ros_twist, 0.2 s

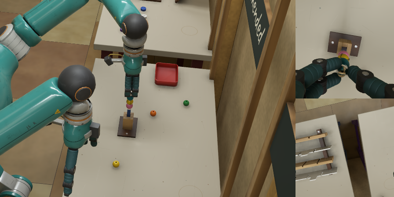R 498 -263 307, 0 0 -100, 0 100 0, 126, tips 0 -75 146, 12 74 147, -12 74 147. L 513 179 163, 0 0 -100, -28 96 0, 7, tips 0 12 145, 12 -12 146, -12 -12 146. Base. Camera 741 -940 1150, -11 74 -66, 97 22 8

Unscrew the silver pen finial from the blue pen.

right_twist: {linear: {x: 0.000, y: 0.000, z: 0.000}, angular: {x: 0.00, y: 0.00, z: 0.00}}
right_gripper: {position: 0.126}
right_thumb: {thumb_x: 0.000, thumb_y: 0.000, thumb_z: 0.000}
right_index: {index_x: 0.000, index_y: 0.000, index_z: 0.000}
right_middle: {middle_x: 0.000, middle_y: 0.000, middle_z: 0.000}
left_twist: {linear: {x: 0.002, y: 0.003, z: 0.002}, angular: {x: 0.00, y: 0.00, z: -0.17}}
left_gripper: {position: 0.012}
left_thumb: {thumb_x: 0.000, thumb_y: 0.008, thumb_z: 0.001}
left_index: {index_x: 0.000, index_y: -0.012, index_z: 0.001}
left_middle: {middle_x: 0.000, middle_y: -0.012, middle_z: 0.001}
cmd_vel: {linear: {x: 0.000, y: 0.000}, angular: {z: 0.00}}
